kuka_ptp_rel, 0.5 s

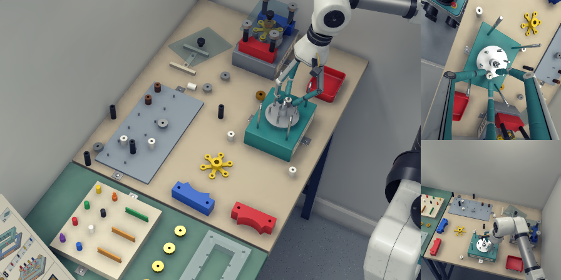R joints 94 86 -78 116 -81 86 -150, 440 -333 89, 15 19 -97, 99 -2 15, 27, tips 0 -20 199, 17 10 199, -18 10 199. Torso joints 276. Base. Camera 48 793 1439, 29 -53 -80, -85 -52 4

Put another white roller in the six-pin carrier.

PTP_REL {A1 12.05, A2 -9.06, A3 0.70, A4 3.60, A5 5.29, A6 13.27, A7 23.68}
GRIP(27.4)
SET_torso({t1 1.5})
